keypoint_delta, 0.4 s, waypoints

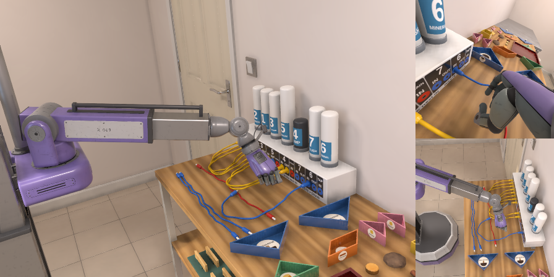R 151 704 1251, 18 95 24, 46 13 -88, 6, tips 18 30 104, 18 66 105, 7 36 87, -9 32 78, -18 32 70. Base. Camera 767, -4 38 92, 99 11 0

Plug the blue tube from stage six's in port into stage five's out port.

R499499501498500503502501496t500500500i500500500m500500500r500499499l500500500 B482537500
